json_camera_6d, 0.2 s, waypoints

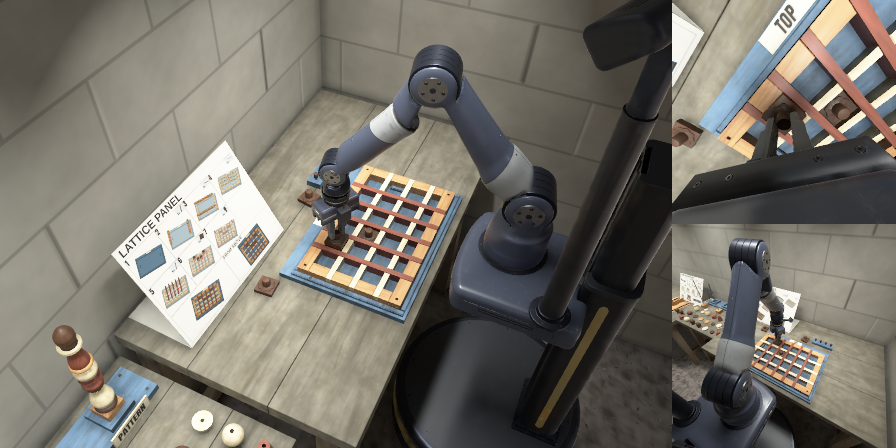R 1 19 1544, 1 68 73, 83 -42 37, 21. Base. Camera 1227, -1 -68 -73
{"arm": {"position": [0.001, 0.019, 1.544], "rotation": [-0.560, -0.604, 0.567, 0.828, -0.417, 0.374], "gripper": 0.021}, "base": [0.000, 0.000, 0.000]}

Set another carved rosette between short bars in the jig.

{"arm": {"position": [0.001, 0.024, 1.549], "rotation": [-0.560, -0.604, 0.567, 0.828, -0.417, 0.374], "gripper": 0.000}, "base": [0.000, 0.000, 0.000]}
